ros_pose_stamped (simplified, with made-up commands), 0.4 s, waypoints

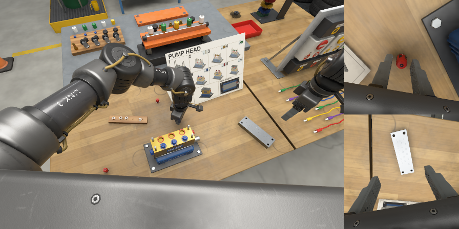R 441 -417 252, 1 0 -100, -69 72 -1, 76. L 503 -15 28, 0 0 -100, -93 37 0, 31. Base. Head 3 60. Camera 116 3 751, 50 3 -87, 5 -100 0
right_pose: {position: {x: 0.4412, y: -0.4169, z: 0.2523}, orientation: {x: -0.373, y: 0.928, z: -0.001, w: 0.005}}
right_gripper: {position: 0.0759}
left_pose: {position: {x: 0.5032, y: -0.0149, z: 0.0284}, orientation: {x: 0.561, y: -0.828, z: 0.000, w: 0.001}}
left_gripper: {position: 0.0312}
base: {forward: 0.0000, left: 0.0000, turn_left: 0.000}
head: {pan: 0.050, tilt: 1.051}

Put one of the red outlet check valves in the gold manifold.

right_pose: {position: {x: 0.4413, y: -0.4166, z: 0.2523}, orientation: {x: -0.373, y: 0.928, z: -0.001, w: 0.005}}
left_pose: {position: {x: 0.5034, y: -0.0151, z: 0.0282}, orientation: {x: 0.561, y: -0.828, z: 0.000, w: 0.000}}
left_gripper: {position: 0.0002}
